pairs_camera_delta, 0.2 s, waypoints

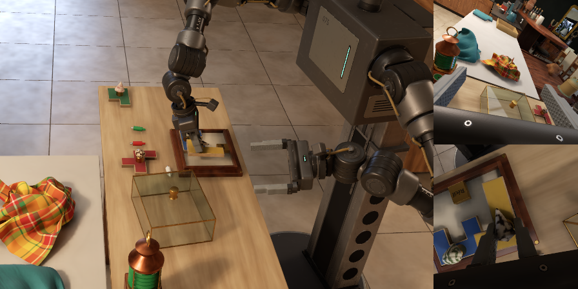R -53 1 1871, 27 77 58, 3 59 -81, 25. L 93 52 1467, -100 5 2, -3 -78 62, 110. Base. Camera 1175, 13 -81 -58

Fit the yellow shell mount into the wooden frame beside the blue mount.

R: position x=-2 y=+19 z=+10 rotation rx=-0.1 ry=-3.0 rz=-1.5 grip=-25 | L: position x=+0 y=-1 z=+1 rotation rx=-0.1 ry=+0.0 rz=+0.0 | base forward=+0 left=+0 turn_left=+0.0
